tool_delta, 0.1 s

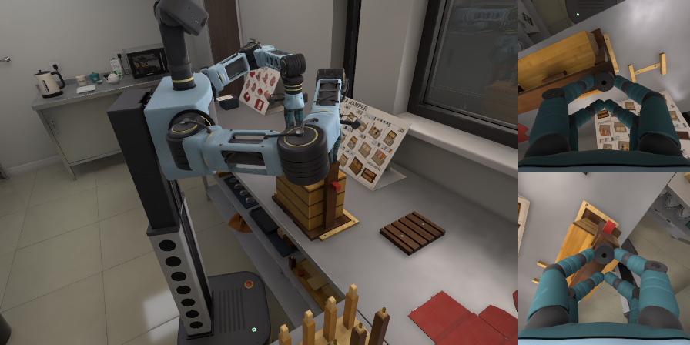R 168 450 766, 0 100 0, -51 0 -86, 21, tips 18 -18 130, 19 19 130, -19 7 127, -19 -7 127. L 91 450 978, 0 100 0, -11 0 99, 21, tips 19 19 131, 19 -18 131, -19 -6 126, -19 8 127. Base. Camera 753, -5 54 84, 100 9 0

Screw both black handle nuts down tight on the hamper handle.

R501494500500500537485t500510496i500486495m500496498r500503498 L502494500500500537485t500491497i500513496m500499501r500501501 B500500500
